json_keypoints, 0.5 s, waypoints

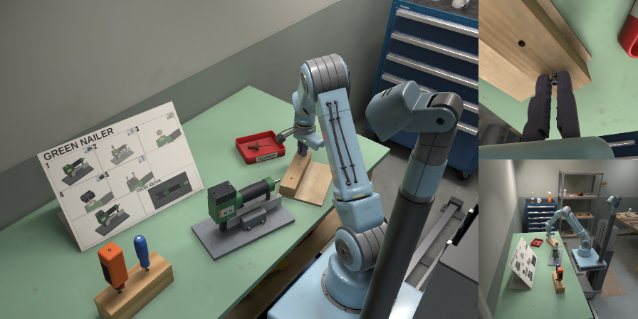R 450 -295 68, 0 1 -100, 99 -13 0, 7. Base. Camera -189 726 1016, 52 -57 -64, -74 -67 0
{"arm": {"points": [449.7, -295.7, 187.7, 435.9, -293.2, 67.8, 463.2, -296.7, 67.7]}, "base": [0.0, 0.0, 0.000]}

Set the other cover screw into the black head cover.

{"arm": {"points": [449.5, -263.7, 248.0, 439.5, -261.8, 128.0, 459.3, -264.3, 128.0]}}
